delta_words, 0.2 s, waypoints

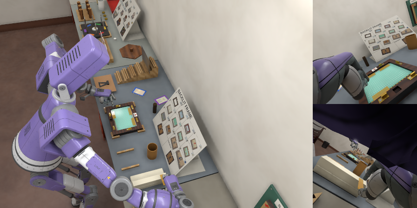R 103 1308 677, -16 85 50, -26 -53 81, 15, tips 15 26 124, 15 68 126, 7 44 74, -10 40 66. L -215 1302 1189, 45 88 -14, -89 43 -14, 0, tips 21 -44 80, 18 -48 125, 6 -43 74, -10 -41 66. Base. Camera 1388, 3 73 68, 100 -4 0

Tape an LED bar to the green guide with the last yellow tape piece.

R down 10 away 3 open 1t500500500i500500500m500500500r500500500 L right 0t500500500i500500500m500500500r500500500 B500500500
